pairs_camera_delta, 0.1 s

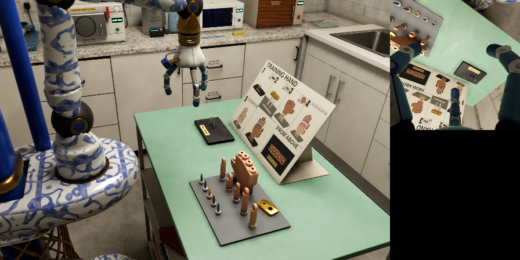R -17 -112 1015, -1 86 52, -30 -49 82, 111, tips 0 -65 147, 54 31 147, -54 31 147. Base. Camera 715, 1 -86 -52

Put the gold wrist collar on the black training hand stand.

position x=+1 y=+0 z=+0 grip=-18 thumb thumb_x=+0 thumb_y=+6 thumb_z=+0 index index_x=-10 index_y=-6 index_z=+0 middle middle_x=+10 middle_y=-6 middle_z=+0 | base forward=+0 left=+0 turn_left=+0.0
